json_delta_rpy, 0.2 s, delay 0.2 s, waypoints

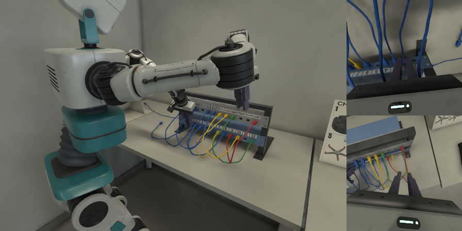R 534 -343 279, 25 -5 -97, -17 -99 0, 23. L 561 -6 80, 48 13 -87, -26 97 0, 13. Base. Camera -152 -754 530, 58 73 -36, 78 -62 0

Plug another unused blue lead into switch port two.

{"right": {"position": {"x": 0.3, "y": 0.9, "z": -0.3}}, "left": {"position": {"x": 0.1, "y": -0.1, "z": 0.2}, "rotation": {"roll": 0.0, "pitch": -0.2, "yaw": -0.1}, "grip": 0.16}, "base": {"forward": 0.2, "left": 0.1, "turn_left": 0.0}}
